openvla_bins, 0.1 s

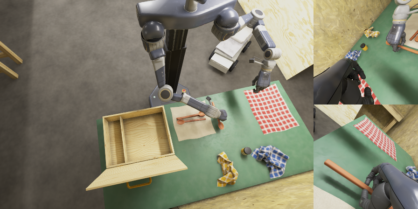R 444 89 1242, 1 39 92, 98 -17 6, 2, tips 18 34 106, 19 58 108, 6 44 64, -10 42 58, -21 41 52. L 644 -110 1126, 0 39 92, 11 -92 39, 11, tips 18 -28 107, 17 -65 108, 7 -43 74, -10 -40 66, -21 -39 59. Base. Camera 2060, 0 -39 -92

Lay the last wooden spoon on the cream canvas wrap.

126 125 120 128 131 133 0 128 128 128 128 128 128 128 128 128 128 128 128 128 128 128 128 128 128 128 128 128 29 128 128 128 128 128 128 128 128 128 128 128 128 128 128 128 128 128 128
